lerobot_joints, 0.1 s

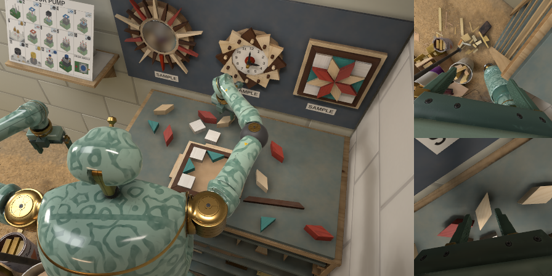R joints 99 33 -97 58 -125 94 32, 663 -316 88, 16 -11 -98, -56 -83 0, 51. L joints 113 74 -97 123 133 -113 86, 402 336 155, 1 0 -100, 0 -100 0, 110. Torso joints 286. Base. Camera -289 -239 1136, 61 1 -79, 2 -100 1
{"right_j1.pos": 99.3, "right_j2.pos": 33.1, "right_j3.pos": -96.6, "right_j4.pos": 58.2, "right_j5.pos": -124.5, "right_j6.pos": 93.6, "right_j7.pos": 32.1, "right_grip.pos": 46, "left_j1.pos": 112.7, "left_j2.pos": 74.3, "left_j3.pos": -97.2, "left_j4.pos": 123.3, "left_j5.pos": 132.7, "left_j6.pos": -112.9, "left_j7.pos": 86.0, "left_grip.pos": 100, "t1.pos": 286.1, "forward.pos": 0.0, "left.pos": 0.0, "turn_left.pos": 0.0}

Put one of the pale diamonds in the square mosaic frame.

{"right_j1.pos": 99.2, "right_j2.pos": 32.7, "right_j3.pos": -96.6, "right_j4.pos": 57.3, "right_j5.pos": -124.6, "right_j6.pos": 93.6, "right_j7.pos": 32.1, "right_grip.pos": 46, "left_j1.pos": 112.7, "left_j2.pos": 74.3, "left_j3.pos": -97.2, "left_j4.pos": 123.3, "left_j5.pos": 132.7, "left_j6.pos": -112.8, "left_j7.pos": 86.0, "left_grip.pos": 100, "t1.pos": 286.1, "forward.pos": 0.0, "left.pos": 0.0, "turn_left.pos": 0.0}
